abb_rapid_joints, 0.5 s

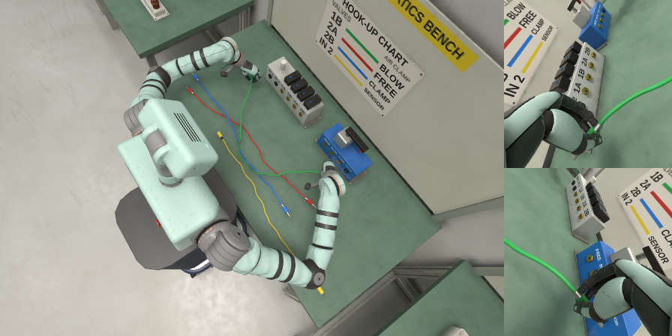R joints 42 52 -30 107 78 -77 21, 532 -199 99, 13 -7 -99, 72 69 5, 9, tips 12 29 104, 20 51 105, 6 52 105. L joints 30 55 -10 98 92 -81 -3, 536 324 98, 13 7 -99, -71 70 -5, 8, tips 12 -29 104, 20 -50 105, 5 -51 104. Torso joints 251. Base. Camera 58 -301 1183, 21 25 -95, 83 -56 4
T_ROB_R: MoveAbsJ [41.7,52.4,-30.0,107.2,77.9,-77.1,21.5], vmax, fine, tool0;
T_ROB_R: g_MoveTo 9.5;
T_ROB_R: Set_thumb [12.2,29.2,104.4];
T_ROB_R: Set_index [19.7,50.9,105.2];
T_ROB_R: Set_middle [5.7,51.5,105.1];
T_ROB_L: MoveAbsJ [30.2,54.5,-9.7,97.7,91.8,-81.2,-2.8], vmax, fine, tool0;
T_ROB_L: g_MoveTo 8.5;
T_ROB_L: Set_thumb [12.0,-29.1,104.2];
T_ROB_L: Set_index [19.7,-49.6,104.7];
T_ROB_L: Set_middle [4.6,-50.8,104.5];
Set_torso [250.7];
Set_base [0.0,0.0,0.0];

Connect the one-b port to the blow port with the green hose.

T_ROB_R: MoveAbsJ [43.3,51.3,-30.7,103.7,85.4,-75.3,8.3], vmax, fine, tool0;
T_ROB_R: g_MoveTo 0.0;
T_ROB_R: Set_thumb [12.6,40.8,100.8];
T_ROB_R: Set_index [18.6,45.2,103.3];
T_ROB_R: Set_middle [5.4,45.5,102.9];
T_ROB_L: MoveAbsJ [33.6,52.2,-12.8,96.1,96.9,-83.5,-10.0], vmax, fine, tool0;
T_ROB_L: g_MoveTo 0.0;
T_ROB_L: Set_thumb [13.6,-47.0,97.3];
T_ROB_L: Set_index [18.0,-42.5,102.0];
T_ROB_L: Set_middle [4.3,-40.8,100.3];
Set_base [0.2,-0.1,0.0];
